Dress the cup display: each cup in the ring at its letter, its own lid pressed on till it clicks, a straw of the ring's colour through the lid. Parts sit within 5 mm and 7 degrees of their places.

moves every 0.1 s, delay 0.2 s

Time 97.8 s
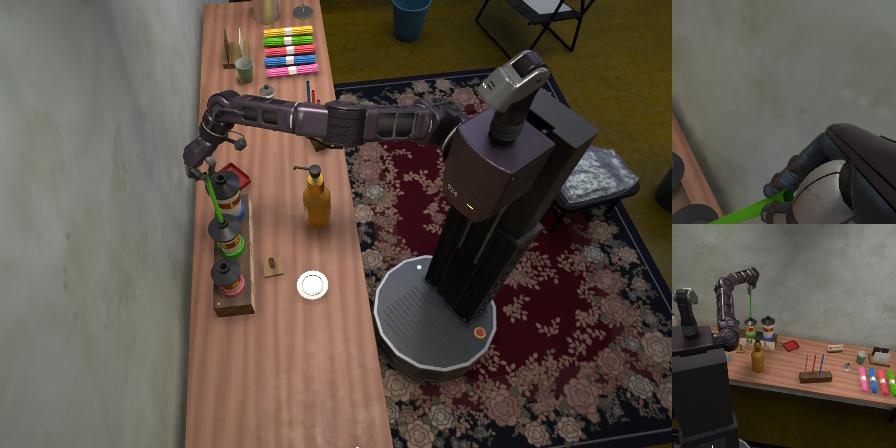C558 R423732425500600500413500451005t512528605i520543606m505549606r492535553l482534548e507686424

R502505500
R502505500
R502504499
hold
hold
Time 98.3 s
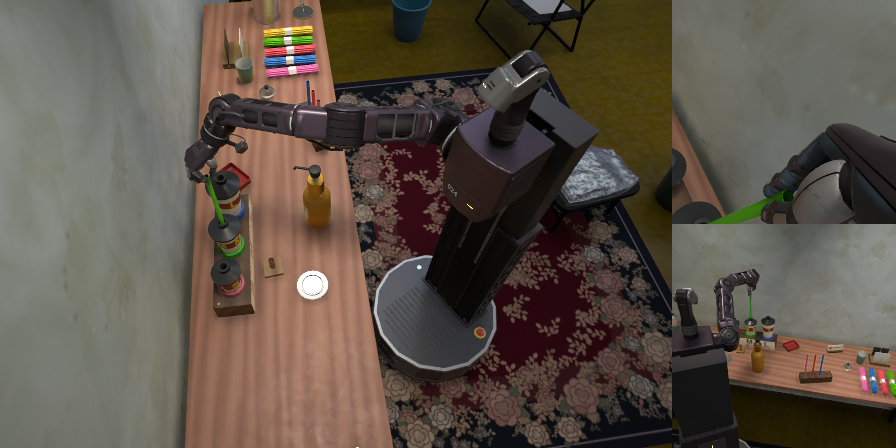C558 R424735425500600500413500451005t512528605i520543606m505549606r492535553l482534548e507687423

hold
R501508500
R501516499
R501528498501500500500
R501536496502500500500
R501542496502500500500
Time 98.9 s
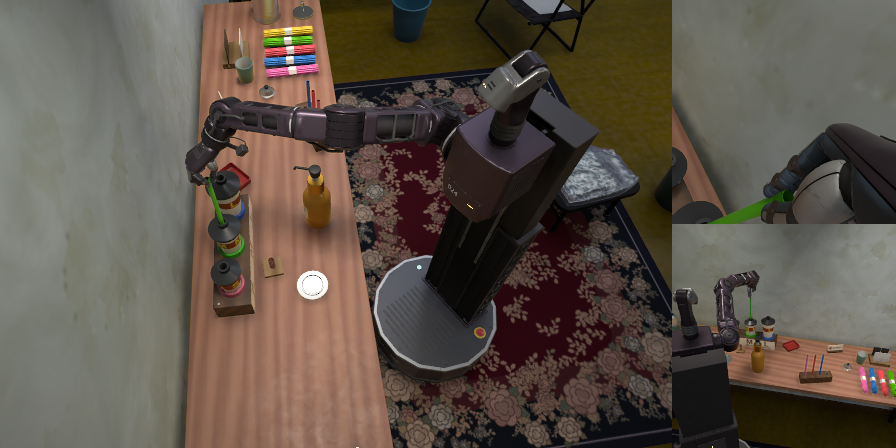C558 R423738425500600500413500451005t512528605i520543606m505549606r492535553l482534548e506688423

R501545497502500500500
R501542499
R501537500
R502529500
R502523500500500500500e497507503
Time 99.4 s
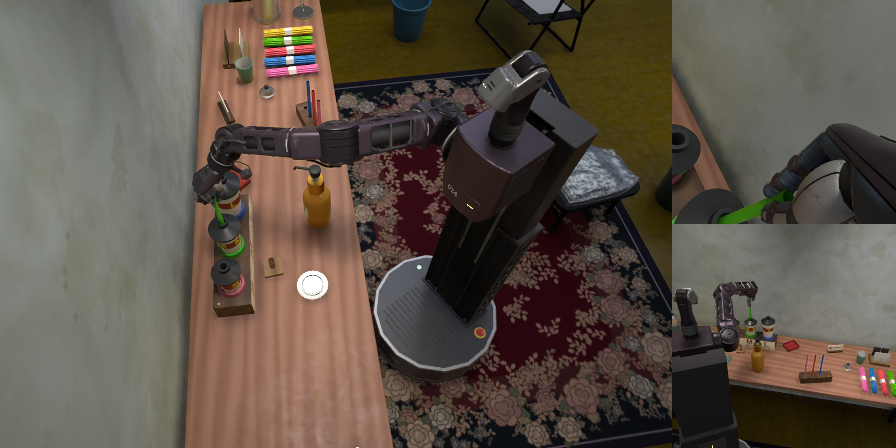C558 R423757424501600503413502451005t512528605i520543606m505549606r492535553l482534548e504697420

R502518499
R501514500
R502508500
R502503500
hold
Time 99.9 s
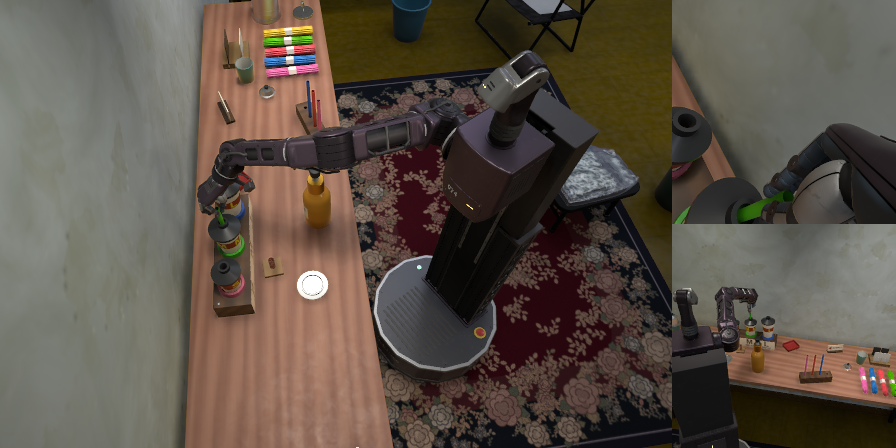C558 R423769424501600503413502451005t512528605i520543606m505549606r492535553l482534548e502703420

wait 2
R501502500t501502499i500501500m500499499
Rt500499500i500501500m500499500
Rt500498500i500503501m500502500
Rt500496500i500505501m500505500
Rt500491499i499515500m500512500r500500501
Rt501485499i500525499m500518500l500500501
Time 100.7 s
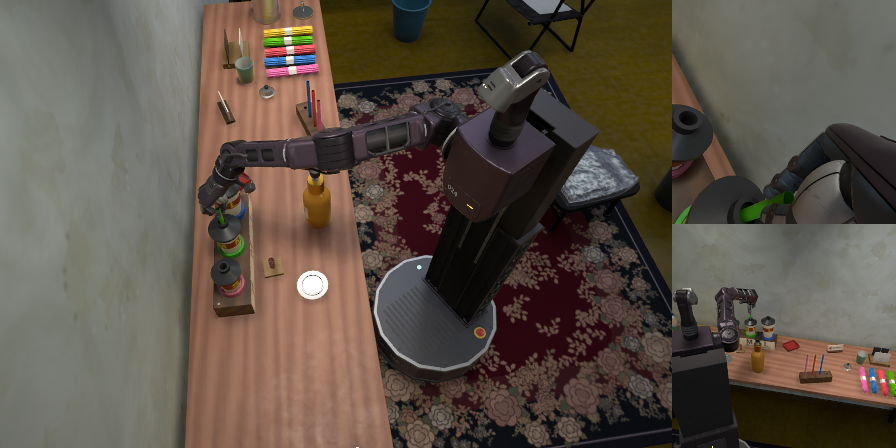C558 R423769424501600503413502451006t512526605i519542606m505548605r492535553l482534548e502703421

R502500500t500489500i500520499m500513500r500500502
R502499499t500494500i501512499m500506500l500500501
R502492499i501502500l500500501
R502484501r500499501
R504477507500501500500
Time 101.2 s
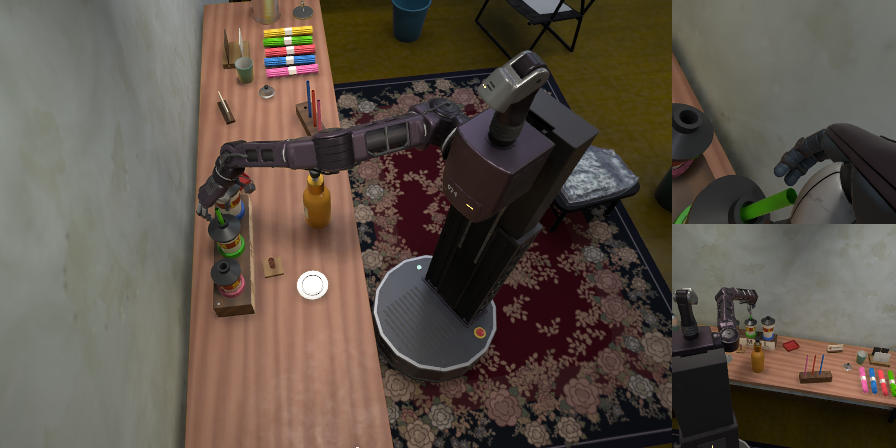C558 R423770424501600503413502451040t512513605i519566606m506566605r492534554l482533549e502703420

R508475515500502500500
R514481529500503500500l500499501
R519491543500504500500
R522498552500506500500
R522501555500507500500
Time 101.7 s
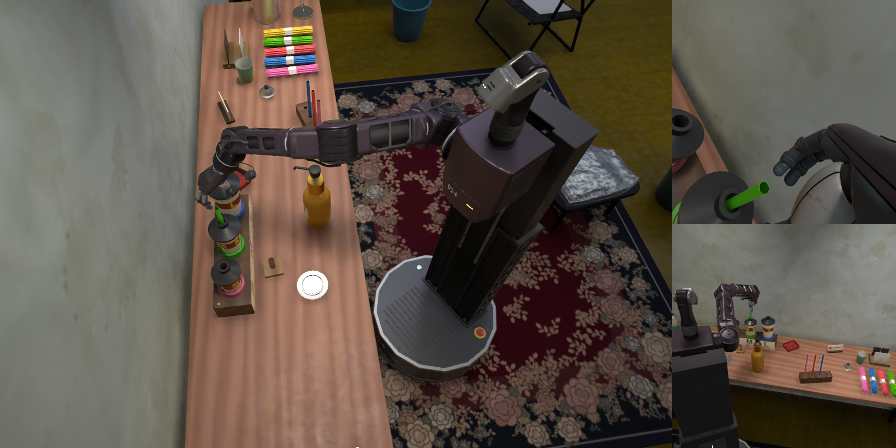C558 R425760429501600503412502453040t512513605i520566606m505565605r492534555l482533550e504696421

R523503555500508500500
R523504554500508500500
R523505553500509500500
R523505553500509500500
R523505553500510500500e495491528
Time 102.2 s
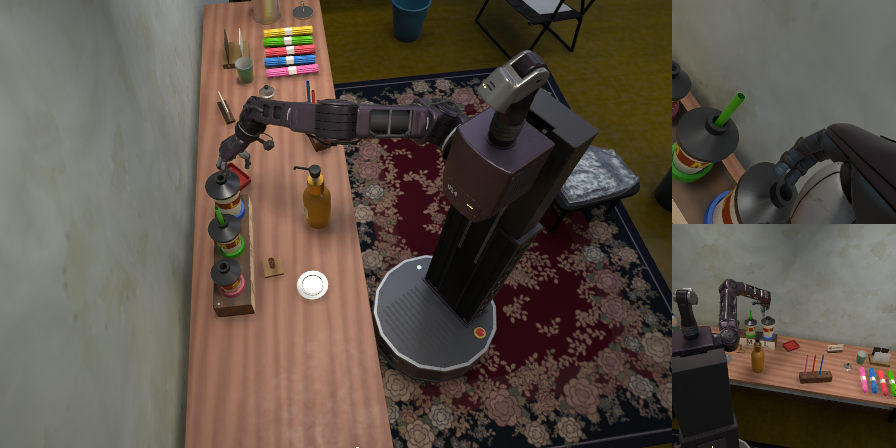C558 R436760456501600502407502463040t512513605i520566606m505565605r492534556l482532550e503688429

R523506554500510500500
R523506554500510500500
R522506553500510500500
R522506553500511500500
R522507553500511500500
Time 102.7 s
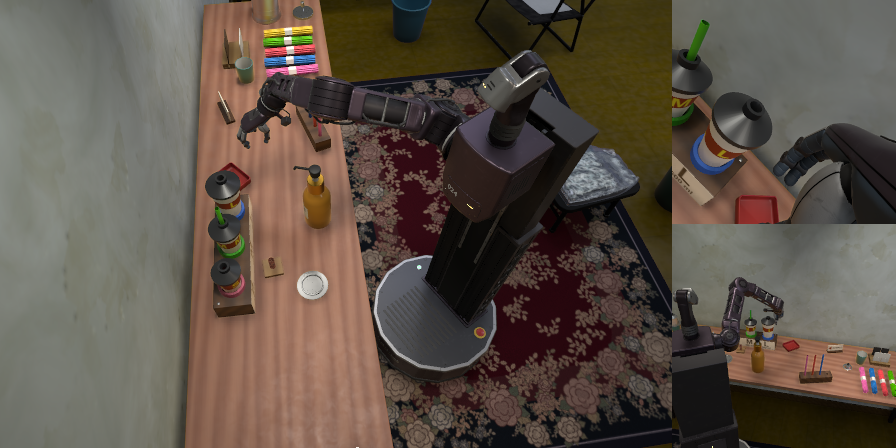C558 R446763483501600502402501479040t512513605i520566606m505565605r492534556l482532550e500685443

R522507553500511501500
R523507553500510501500
R523507552500510500500
R522507553500510500500
R522507553500510500500
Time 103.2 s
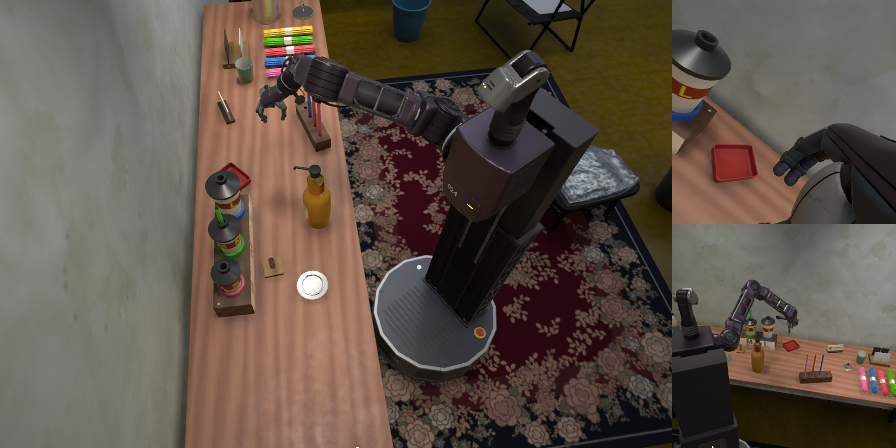C558 R456766509500600501400500497040t512513605i520566606m505565605r492534556l482532550e498687460

R522507553500509500500
R522507552500509500500
R522507552500508501500
R522507552501508501500
R522507551501507500500
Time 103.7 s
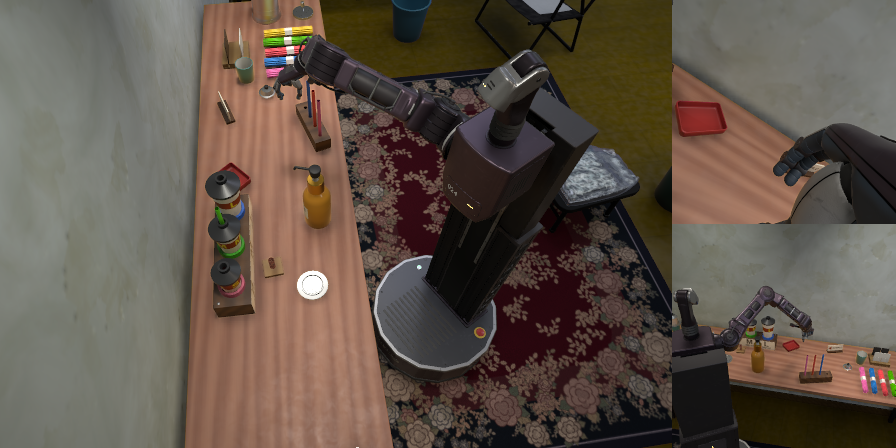C558 R466769533501600500401501512040t512513605i520566606m505565605r492534556l482532550e499693479

R520507548501506500500
R518506542500505500500
R514505532500504501500
R510503522
R505502510
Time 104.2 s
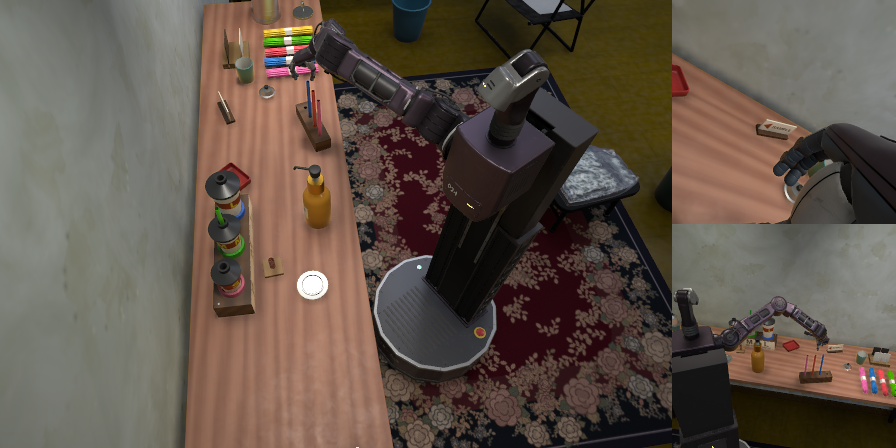C558 R477772561500600499403501525040t512513605i520566606m505565605r492534556l482532550e504701498

hold
hold
hold
hold
R499501499
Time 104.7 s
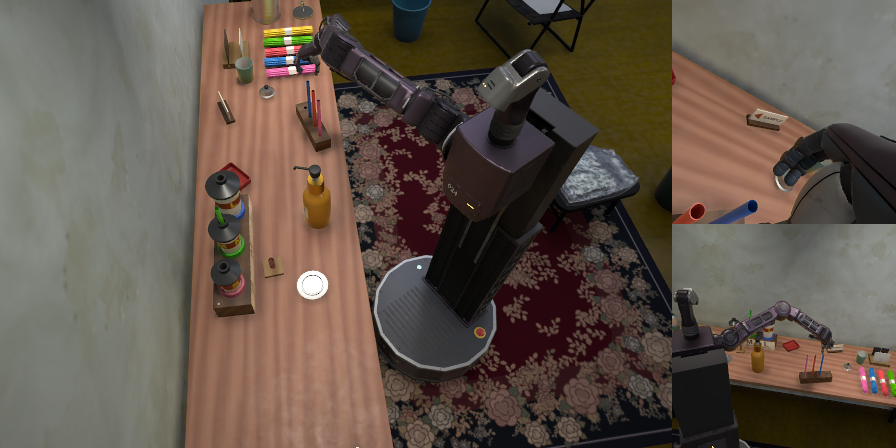C558 R479773567500600500404500526040t512513605i520566606m505565605r492534556l482532550e507704503

R499501498
hold
R500500498
hold
hold
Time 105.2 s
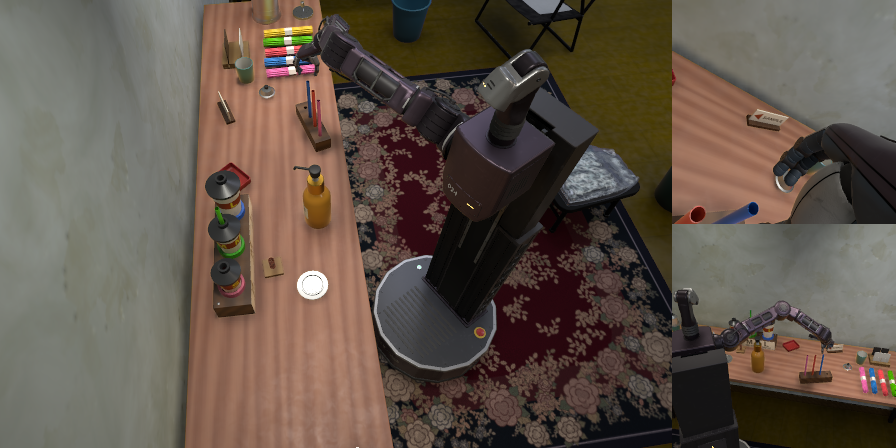C558 R479773567500600500404500526040t512513605i520566606m505565605r492534556l482532550e507704503

R500508499t500505500i500494500m500495500
R500516498
R500524498t500505500i500493500m500495500
R499527498t500505500i500493500m500495500
R500525499t500505500i500493500m500495500
R500520499t500505500i500493500m500495500
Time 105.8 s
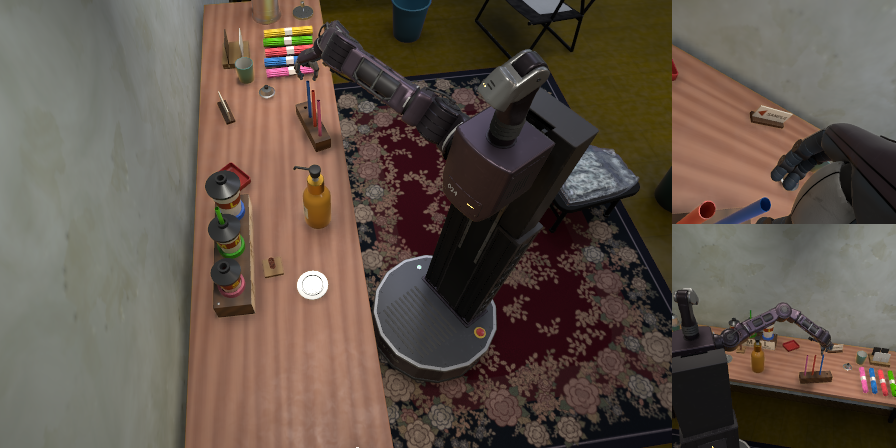C558 R479778567500600500404500526030t512517605i520560606m505561605r492534556l482532550e507706504

R501512499t500505500i500493500m500495500
Rt500505500i500493500m500495500
Rt500505500i500493500m500495500
Rt500505500i500492499m500494500
Rt500505500m500494500
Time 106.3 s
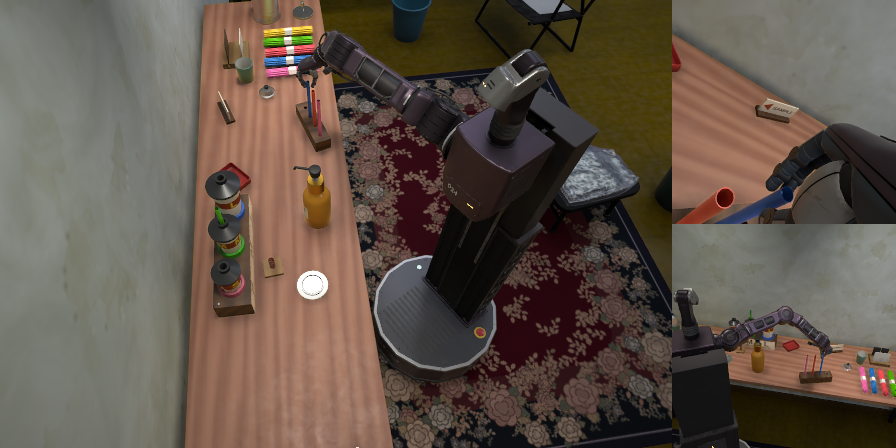C558 R478787567500600500404500526013t513525605i520548606m505552605r492534556l482532550e509710507

Rt500506500m500494500
Rt500503499m500499499
Rt501508497i499497499m499497498r500500499l501500499
Rt501512496i498494498m499495497r500500497l501500498
Rt501513496m499494497
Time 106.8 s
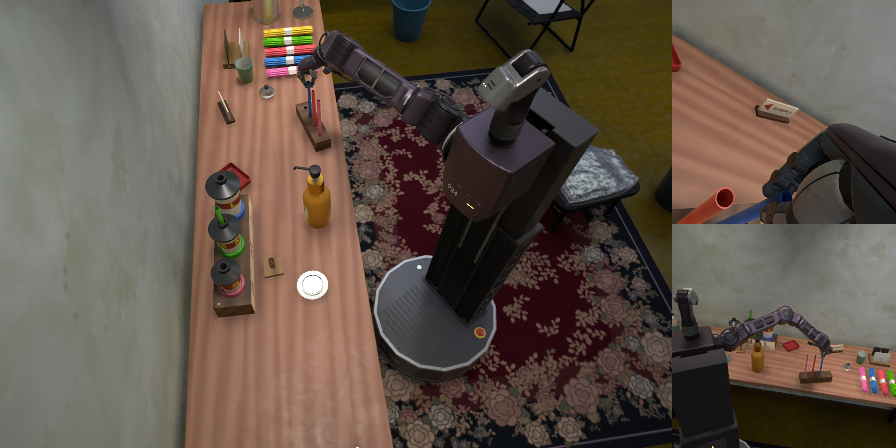C558 R479787567500600500404500526005t512528605i521543606m506548606r492534555l482532550e509710507

Rt501513496i498493498m500493497l501500498
Rm500492497r500500498l501500498
Rr500500498
Rr500500498l500500498
hold
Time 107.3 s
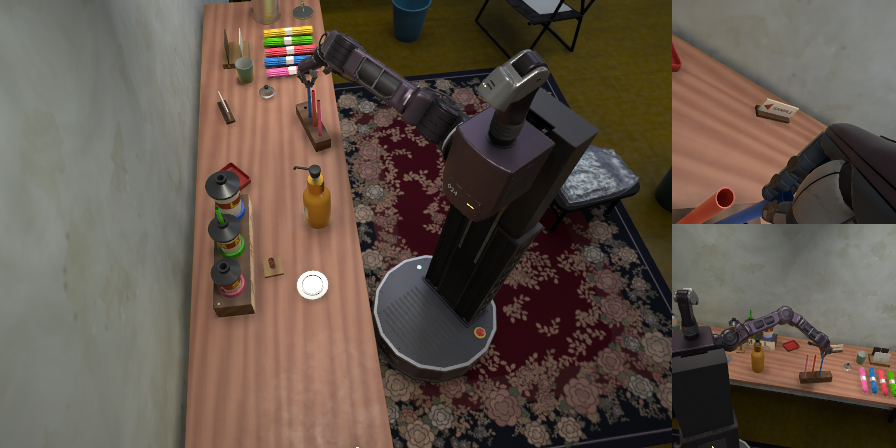C558 R479787567500600500404500526002t512529605i520540605m505547606r492533552l483533547e509710507

R500496498t501511496i499498499m500495497r500500498l500500498
R500488498t501509498i499499500m500496498r500500498
R500477498t500507498r499501499l500501499
R500466499t500507498i499500500m500497498
R493461493t500506498m500497499r499502500
R479461483500498500500r500501501l500500501
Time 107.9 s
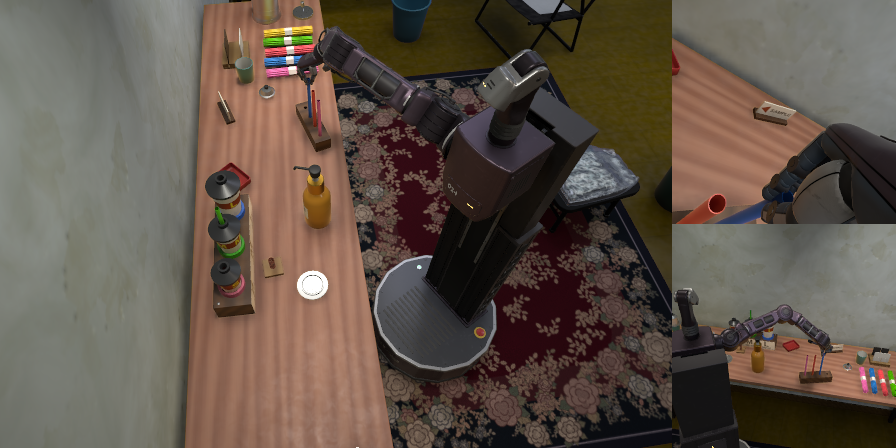C558 R478782567500600500404500526003t512528605i520541605m505547606r492533549l483533545e508707505

R468464472500496499500t501505499r500500502l500500502
R463467466500495499500
R462470463500495500500t501505499r500500502
R464472462500495500500l500500501
R465472460500494500500
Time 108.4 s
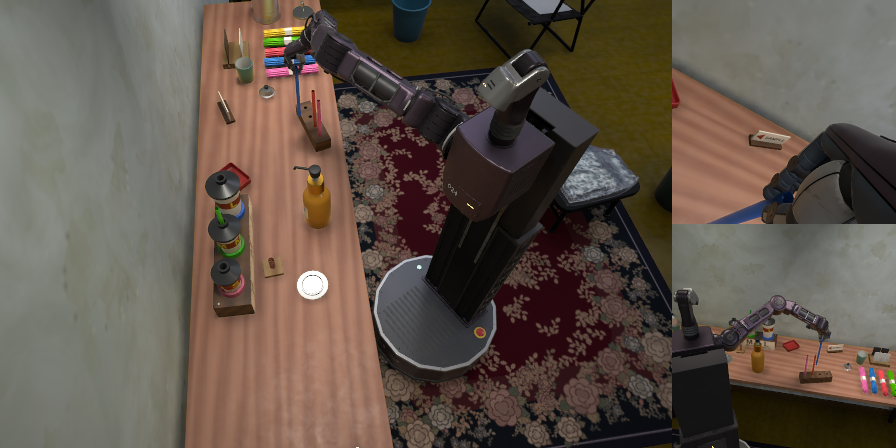C558 R468764558500600500403500522004t512528605i519541605m506548606r492534551l482533546e503699494

R467473459500493500500t501505499
R468474457500493501500r500500501
R469474456500492501500l501500501
R470474455500492500500
R472474455500492500500
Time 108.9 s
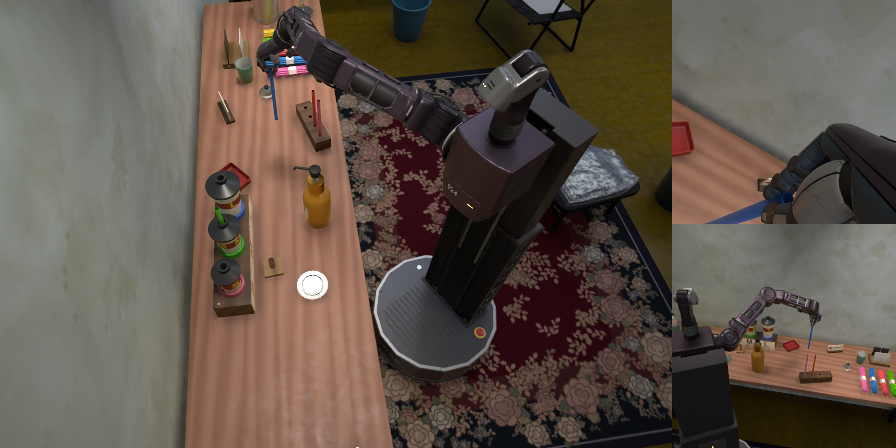C558 R452751541500600500401500513004t512528605i519541605m506548606r492535552l482533547e499692478

R473475453499493500500
R475475452499493500500
R476476451500492500500
R478476450500492501500
R480477449500492501500
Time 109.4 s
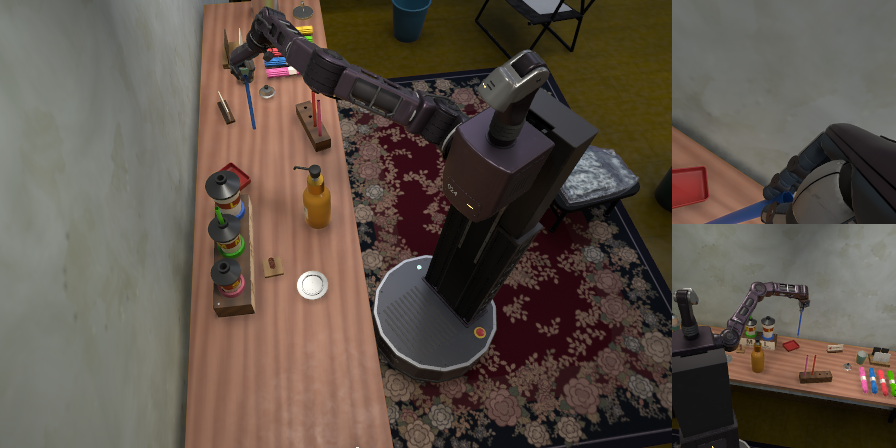C558 R436737516501600500400501499004t512528605i519541605m506548606r492535553l482533548e498688465

R481477448500493500500
R483479447499493500500e503494484
R484480447499493500500e506492485
R486481446500494501500e505493484
R488482444500494501500
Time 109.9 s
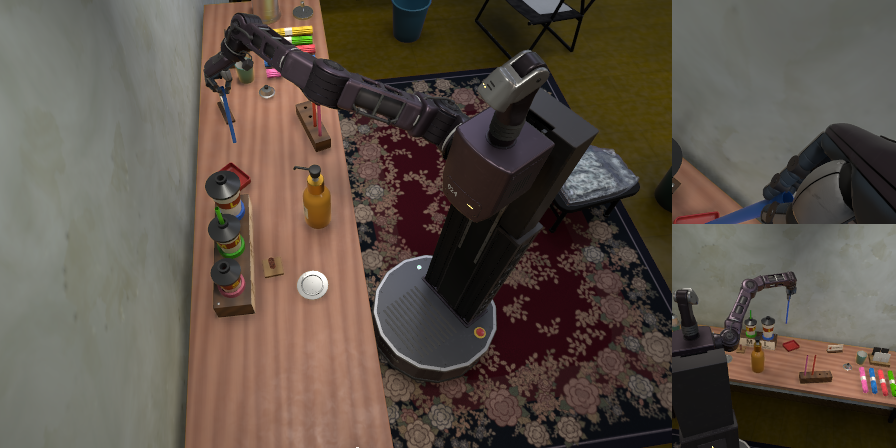C558 R425725491501600500401501486004t512528605i519541605m506548606r492535553l482533548e498686454

R491488445500495500500
R494494448500496500500
R497502459500497500500
R500509473
R502511487499499500500
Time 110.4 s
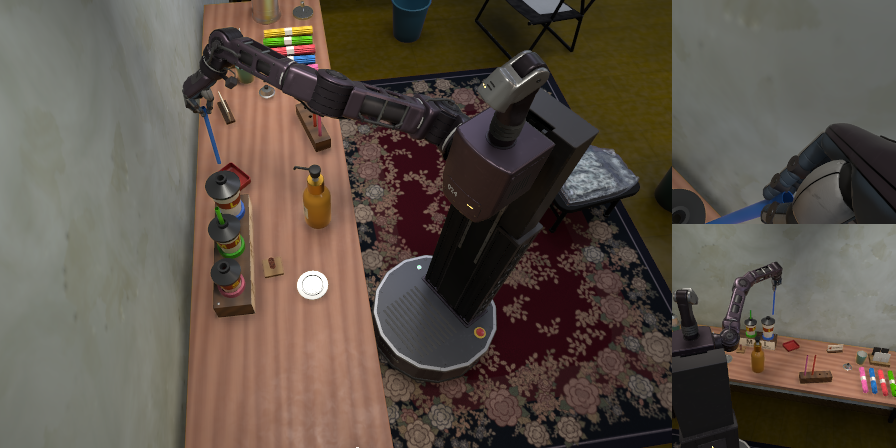C558 R419718464500600500403500477004t512528605i519541605m506548606r492535553l482533548e500685444

R502507495
hold
hold
hold
hold
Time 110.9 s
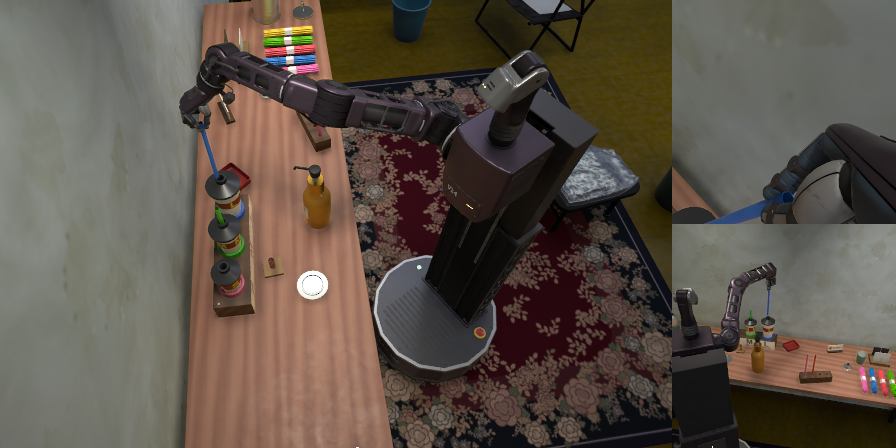C558 R418721457500600500403500475004t512528605i519541605m506548606r492535553l482533548e501686439

hold
R503500501
R504500501
hold
R503500500
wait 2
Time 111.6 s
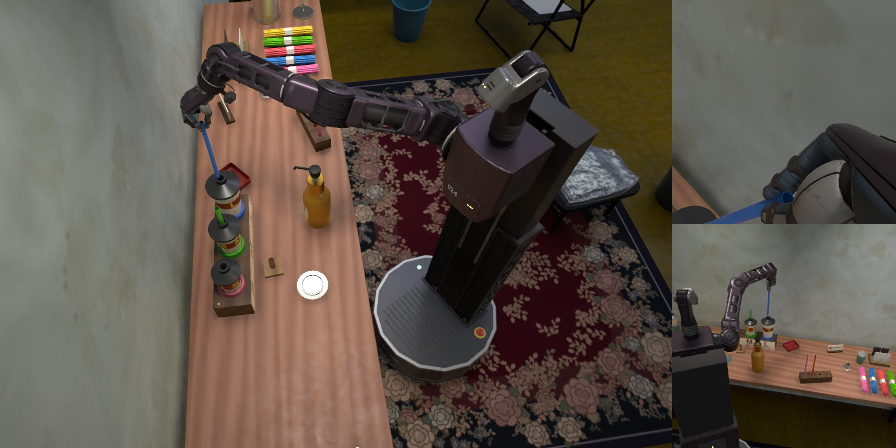C558 R419721457500600500403500475004t512528605i519541605m506548606r492535553l482533548e501686439

R502501500
R503503501
R504505502
R504505503
R503505503
R503506503
R502506502
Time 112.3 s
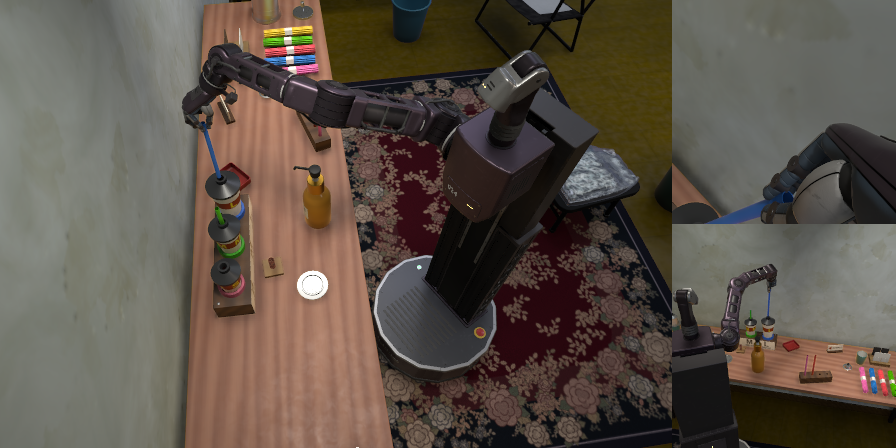C558 R419723458501600500403500475004t512528605i519541605m506548606r492535553l482533548e501686438

R502506500
R502506499
R502505499
R502505499
R502505499
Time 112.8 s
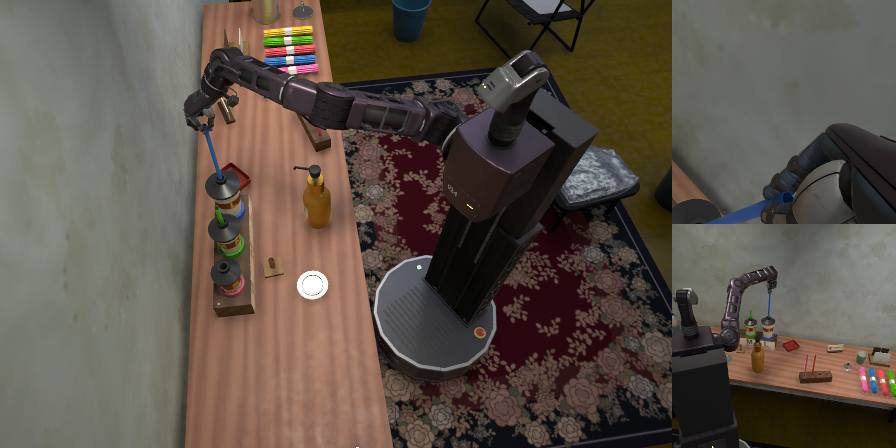C558 R419726459500600500403500475004t512528605i519541605m506548606r492535553l482533548e501687438

hold
hold
hold
R503508499
R502517498501500501500
R502528497502500501500
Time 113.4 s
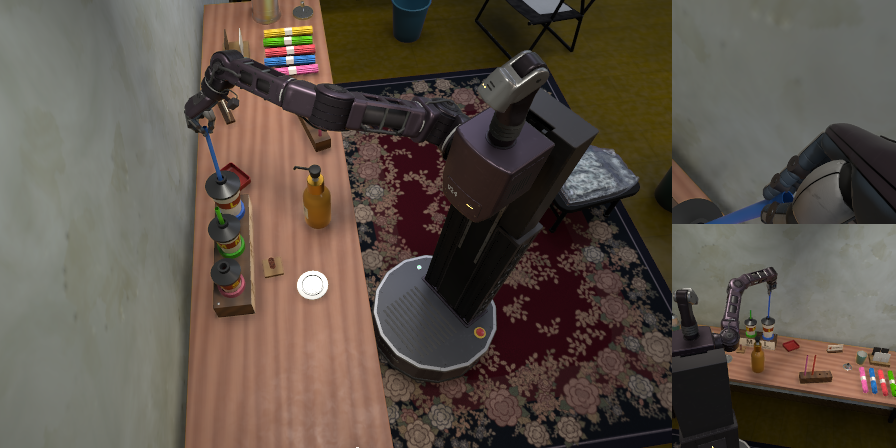C558 R419727459500600500403500475004t512528605i519541605m506548606r492535553l482533548e501688437

R501536496502500500500
R501544495503500500500
R501547495503500500500
R502547497
R502544499
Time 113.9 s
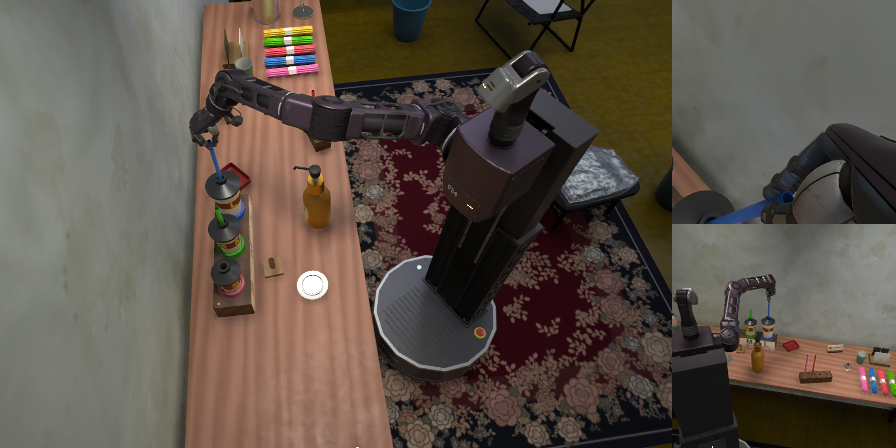C558 R419739457500600502403501475004t512528605i519541605m506548606r492535553l482533548e499694433

R502537500
R502529500
R501522500
R501519500
R501517500
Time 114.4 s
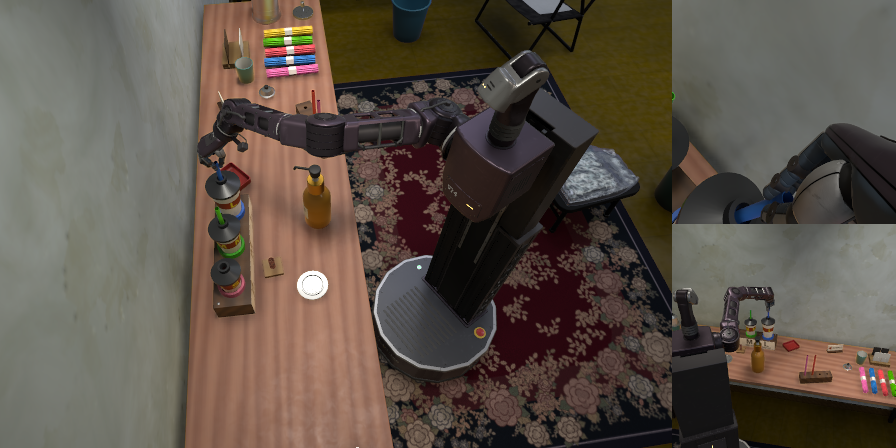C558 R419761457500600504403501475004t512528605i519541605m506548606r492535553l482533548e497703431

R502514499
R502509499
hold
hold
Rt500504499m500498499
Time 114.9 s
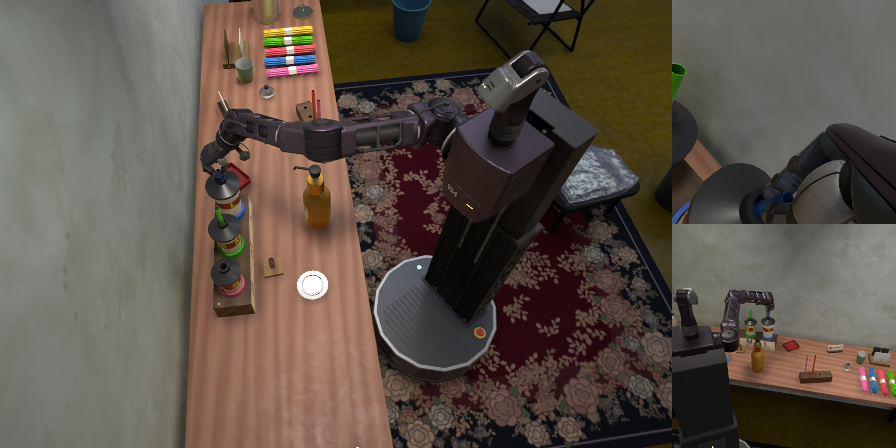C558 R419769456500600504403501475004t512528605i519541605m506548606r492535553l482533548e496707431

R501502500t500501500i501500500m500499500
Rt500499500i500501500m500501500
Rt500497500i500505501m500503500
Rt500495500i499505501m500506500
Rt501485499i500526500m500516499r500500501l500500501
Rm500516499
R502498500t501491499r500500502l500500501
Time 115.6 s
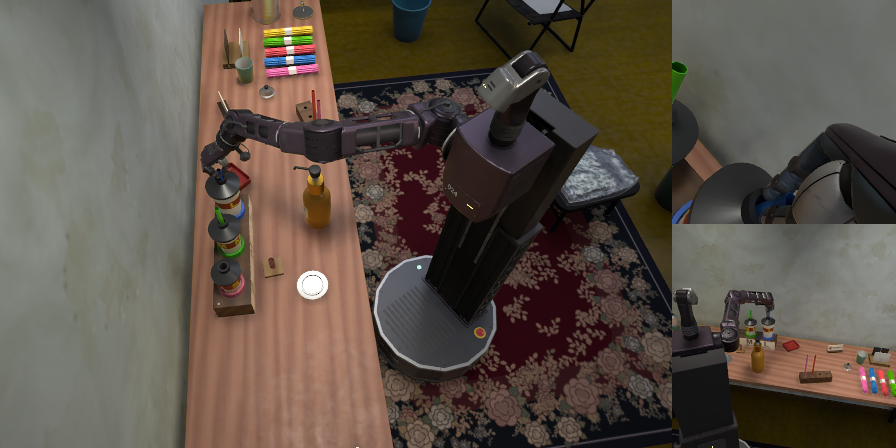C558 R419769456500600504403501475007t512525605i519541605m506549606r492535553l482533548e496708431

R502492500i501508499l500500501
R502484500i501502500m500501500
R505476504r500499501
R510473510500499500500t500501500
R521478523500498500500
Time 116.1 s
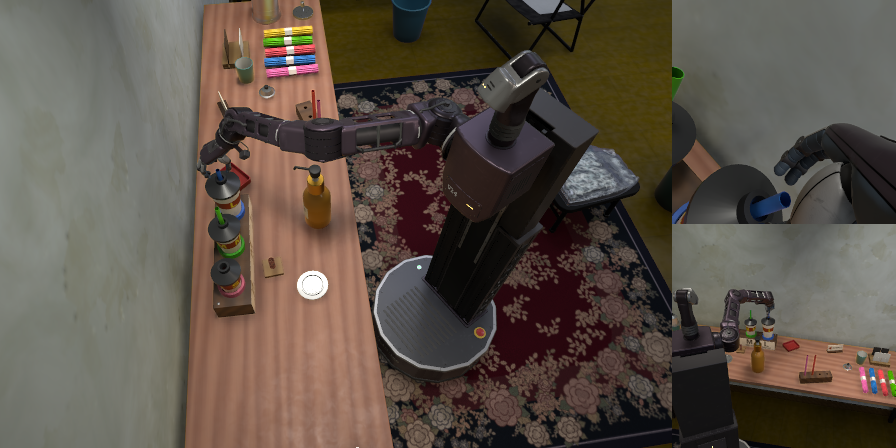C558 R419767457500600504403501475041t513512604i520566605m506566605r492534555l482533549e496706431

R530485536500498500500
R535492543500497500500e503474517
R536496544500497500500e501477522
R537499545499496500500e500481525
R537500544499496500500
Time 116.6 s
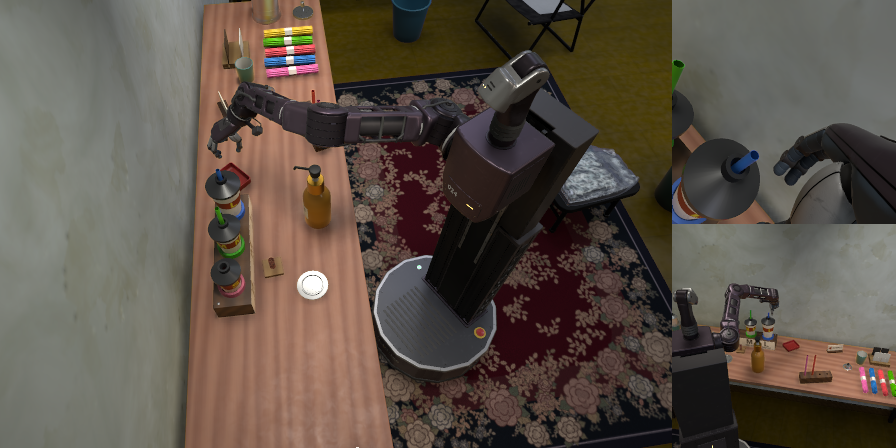C558 R429757469500600504404501473040t513513604i520566605m506566605r492534556l482533550e498695434

R537500544500496499500
R536501544500496499500e501485537
R536502544500495500500e504482543
R536503544499495500500e508480549
R537504544499495500500e511483551
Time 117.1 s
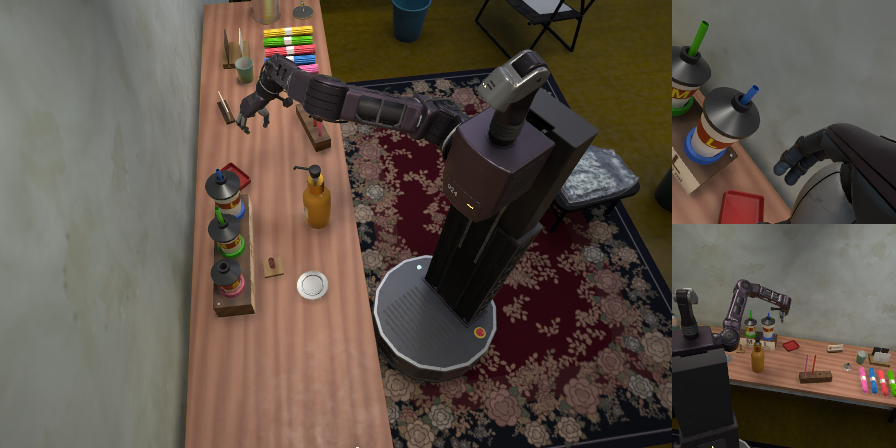C558 R446757491500600503406501466040t513513604i520566605m506566605r492534556l482533550e498688448

R537504544499496499500e514484553
R536505544500496499500e515490551
R536506544500496500500e517493551
R536509544500496500500e517500549
R535510543500496500500e520502548
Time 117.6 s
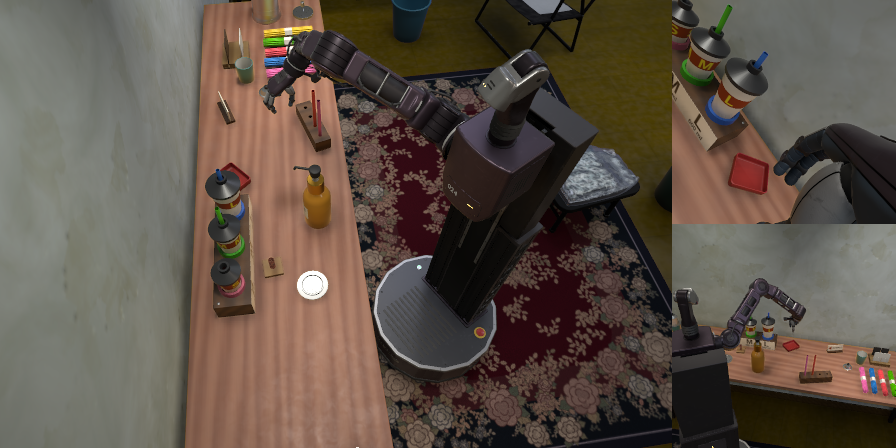C558 R464758514500600501409500459040t513513604i520566605m506566605r492534556l482533550e503680473

R535513542500496499500e518509545
R533515541500497500500
R530519536500497500500
R524521529500498500500
R516521519
